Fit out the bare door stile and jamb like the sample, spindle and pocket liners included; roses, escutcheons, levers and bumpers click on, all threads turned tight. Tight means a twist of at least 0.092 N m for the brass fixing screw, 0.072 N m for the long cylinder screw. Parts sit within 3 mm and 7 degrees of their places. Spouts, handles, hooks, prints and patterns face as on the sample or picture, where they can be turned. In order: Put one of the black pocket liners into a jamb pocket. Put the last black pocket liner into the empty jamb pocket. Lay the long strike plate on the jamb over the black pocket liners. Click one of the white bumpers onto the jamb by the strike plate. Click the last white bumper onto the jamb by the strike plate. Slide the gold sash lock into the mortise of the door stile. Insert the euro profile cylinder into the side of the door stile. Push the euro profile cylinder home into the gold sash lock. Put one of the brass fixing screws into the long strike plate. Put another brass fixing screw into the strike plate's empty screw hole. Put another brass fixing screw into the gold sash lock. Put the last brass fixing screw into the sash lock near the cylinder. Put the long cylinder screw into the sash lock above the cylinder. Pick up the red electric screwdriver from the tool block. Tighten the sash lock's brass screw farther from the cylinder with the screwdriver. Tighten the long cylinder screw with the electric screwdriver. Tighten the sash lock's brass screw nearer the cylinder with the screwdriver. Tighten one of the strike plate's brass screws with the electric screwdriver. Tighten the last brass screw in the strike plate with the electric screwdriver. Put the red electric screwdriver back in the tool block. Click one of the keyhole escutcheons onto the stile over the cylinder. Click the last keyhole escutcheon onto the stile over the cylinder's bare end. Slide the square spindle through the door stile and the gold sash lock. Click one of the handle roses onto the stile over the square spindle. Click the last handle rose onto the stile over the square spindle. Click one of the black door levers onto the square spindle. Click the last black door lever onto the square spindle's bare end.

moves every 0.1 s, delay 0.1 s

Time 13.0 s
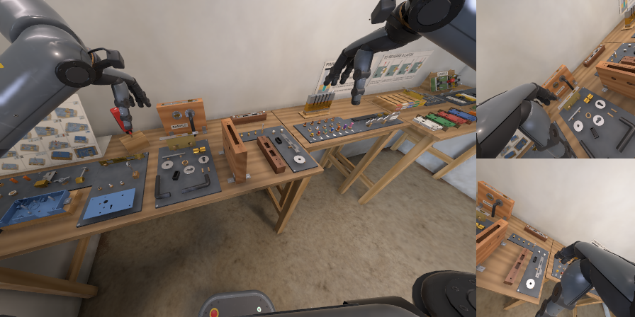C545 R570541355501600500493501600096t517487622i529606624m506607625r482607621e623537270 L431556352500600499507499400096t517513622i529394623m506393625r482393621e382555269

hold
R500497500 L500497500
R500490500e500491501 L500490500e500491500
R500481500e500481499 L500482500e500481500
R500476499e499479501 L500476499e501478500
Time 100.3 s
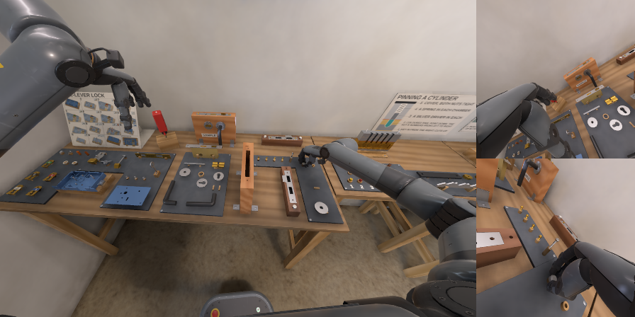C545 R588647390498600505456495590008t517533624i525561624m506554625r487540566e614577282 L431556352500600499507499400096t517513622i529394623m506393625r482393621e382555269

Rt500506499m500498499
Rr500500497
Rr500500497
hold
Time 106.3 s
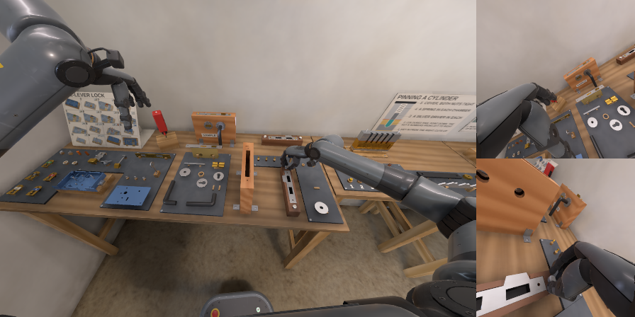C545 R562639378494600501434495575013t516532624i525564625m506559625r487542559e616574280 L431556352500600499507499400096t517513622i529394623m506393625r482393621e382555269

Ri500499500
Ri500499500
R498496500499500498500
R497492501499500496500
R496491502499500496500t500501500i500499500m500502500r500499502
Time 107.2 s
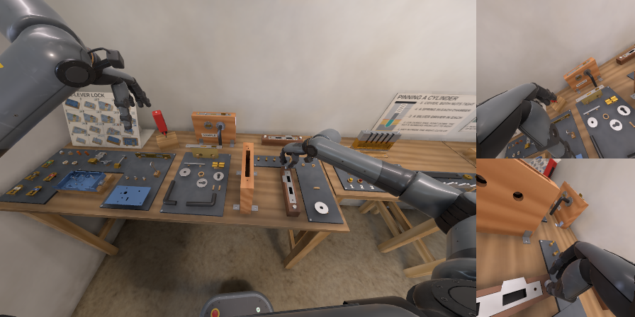C545 R561636378500600500434500575014t516531624i525562625m506561625r487541563e615572282 L431556352500600499507499400096t517513622i529394623m506393625r482393621e382555269

Rt500504500i500496500m500498500
Rt500506500i499493500m500495500
Rt500506500m500495500
Rt500506500i499492500m500495500
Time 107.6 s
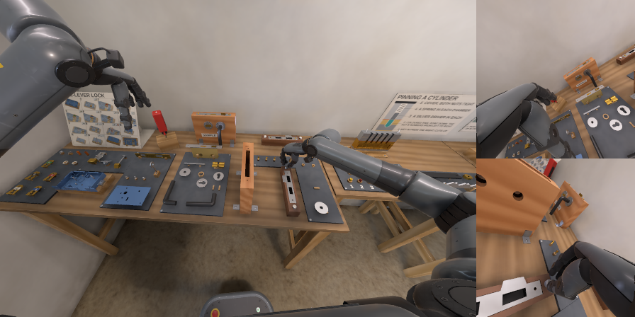C545 R561636378500600500434500575006t516535624i524558625m506558625r487540566e615573282 L431556352500600499507499400096t517513622i529394623m506393625r482393621e382555269

Rt500506500m500495500
Rt500504500i500497499m500497500
Rt501507498i500495498m500497499
Rt501508498m500496499r500500498
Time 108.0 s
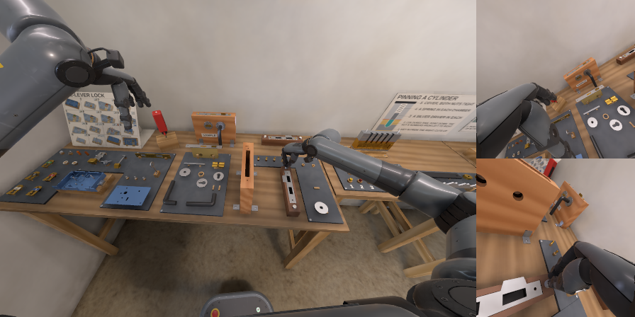C545 R561636378500600500434500575000t516540624i524552625m506553625r487540566e615573282 L431556352500600499507499400096t517513622i529394623m506393625r482393621e382555269

Rt501504499i500500499m500498500
Rt501503499r500500499
R500501500t501502499i500501500r500500501
R500503500
R500505499t501503499
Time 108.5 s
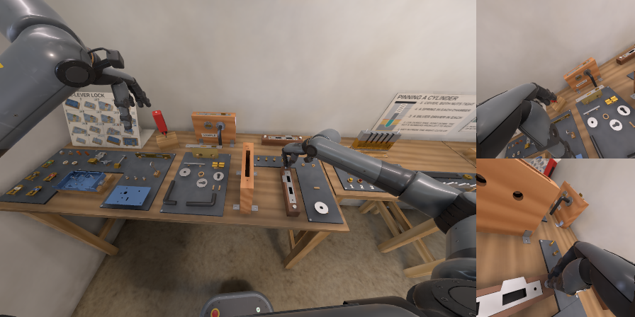C545 R561636378500600500434500575000t516539624i524550625m506551625r487540565e615573282 L431556352500600499507499400096t517513622i529394623m506393625r482393621e382555269

R500506499t501504499i500501500
R500506500
R500507500
R500509499t501507498i500499499m500498499
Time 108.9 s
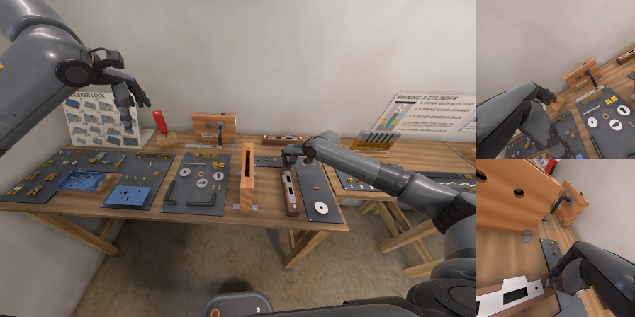C545 R561638379500600500434500575000t516540624i524550625m506551625r487540566e615573283 L431556352500600499507499400096t517513622i529394623m506393625r482393621e382555270

R500512500t502509498m500497499r500500499
hold
Rt504524491i499488495m500491495r500500497
Rr500500497
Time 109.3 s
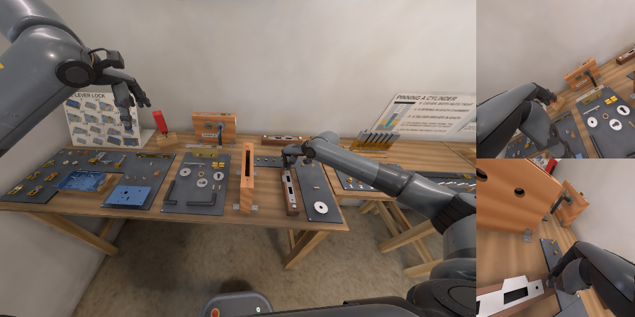C545 R561638379500600501434500575000t516540624i524549625m506551625r487540565e615574283 L431556353500600499507499400096t517513622i529394623m506393625r482393621e382555270

Rr500500497
Rt504523491i499490496r500500498
R501506500t503517493i500495498m500495496r500500499
R501501500t502504498i500505501m500503499r500500503
R500496500t502493500i501512501m500509500r500500505
